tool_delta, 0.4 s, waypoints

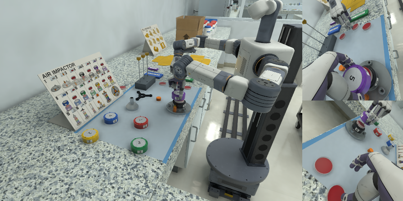R 184 501 1209, -1 100 0, -24 -1 -97, 63, tips 15 8 124, 24 86 125, 6 86 125, -10 40 66, -21 39 59. L 145 464 890, 0 100 -1, 10 -1 -99, 66, tips 15 -7 125, 24 -88 126, 7 -88 125, -10 -42 56, -22 -41 51. Base. Camera 567, 0 49 87, 100 0 0

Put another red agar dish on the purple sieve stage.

R496470520500500499501t500499500i500501500m500501500r500500500l500500500 L509486507500500500485t501482499i498509500m500510499r500500500l501502502 B500500500
